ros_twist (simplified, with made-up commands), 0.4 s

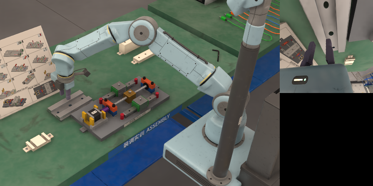R 609 338 51, -1 0 -100, -100 -3 1, 30. Base. Camera -554 1141 1217, 53 -56 -63, -70 -71 4

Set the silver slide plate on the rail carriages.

twist: {linear: {x: 0.002, y: 0.000, z: -0.005}, angular: {x: 0.00, y: 0.00, z: 0.00}}
gripper: {position: 0.031}
cmd_vel: {linear: {x: 0.000, y: 0.000}, angular: {z: 0.000}}
